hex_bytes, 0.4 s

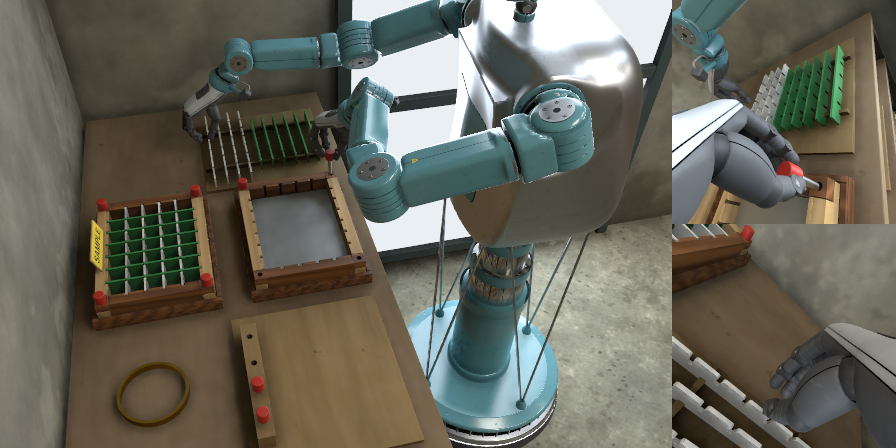R -327 994 1368, 0 100 0, -97 0 -23, 12, tips 15 33 124, 21 60 125, 4 60 125. L -14 944 1235, -5 100 0, 80 4 -60, 12, tips 15 -32 124, 22 -59 125, 4 -61 125. Base. Camera 1065, 0 69 73, 100 0 0

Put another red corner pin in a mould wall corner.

800800800800800800DF680080080080080080080080080080880C8CF8077FB800FFD800800800800800800800800800800800800
